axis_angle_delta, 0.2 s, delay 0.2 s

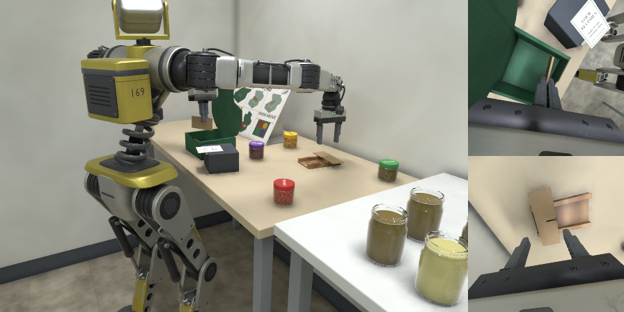R 566 -395 886, 0 -1 -100, -81 58 0, 65. L 372 55 949, -16 -20 -97, -97 22 11, 2. Base. Camera -670 -822 1250, 77 54 -32, 57 -82 0

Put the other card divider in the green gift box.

right position: 0.0 0.0 0.0
left position: 1.8 -2.0 -1.2; rotation: 0.15 -0.49 -0.86 15.5; gripper: 0.0
